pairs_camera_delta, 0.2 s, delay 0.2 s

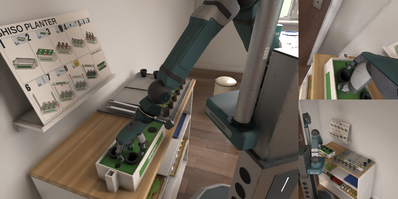R -60 187 657, 4 86 51, -93 22 -30, 33, tips 15 13 124, 15 79 125, 6 43 74. Base. Camera 1438, -4 -86 -51

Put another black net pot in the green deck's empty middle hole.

position x=+4 y=-40 z=+11 rotation rx=+0.7 ry=+0.9 rz=+1.4 grip=+6 thumb thumb_x=+0 thumb_y=-4 thumb_z=+0 index index_x=+0 index_y=+5 index_z=+0 middle middle_x=+0 middle_y=+0 middle_z=+0 | base forward=+0 left=+0 turn_left=+0.0
